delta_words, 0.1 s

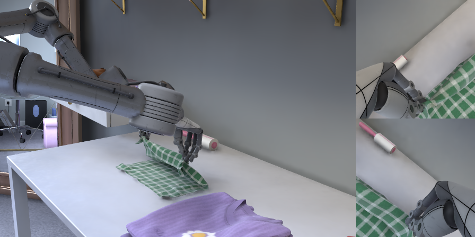R 23 482 1347, -3 100 -2, 79 3 62, 0, tips 19 51 132, 27 55 136, 5 46 133, -11 51 132. L -124 474 1549, -4 100 -2, -88 -4 -47, 0, tips 18 -49 133, 28 -59 137, 6 -45 131, -11 -51 131. Base. Camera 588, 0 26 97, 100 0 0

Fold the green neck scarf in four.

R left 12 down 8 near 7 tipnear 2 tipleft 2t504532481i492475487m500492495r500500500 L left 14 down 10 near 8 tipnear 1 tipleft 2t505465479i491530486m499503498r500499500
